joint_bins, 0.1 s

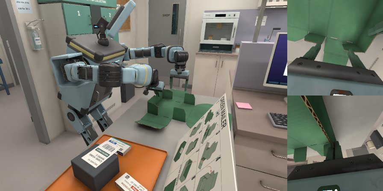R joints 122 23 -104 106 -84 42 -4, 457 53 62, 6 57 -82, -100 9 -1, 3. L joints 121 22 -92 77 96 -92 -40, 575 118 103, -1 0 -100, -100 7 1, 88. Torso joints 428. Base. Camera 767 -943 506, -35 85 -40, 92 38 -1

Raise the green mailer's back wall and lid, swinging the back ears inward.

128 127 126 128 128 126 128 1 127 117 127 103 128 128 113 203 129 128 128 128
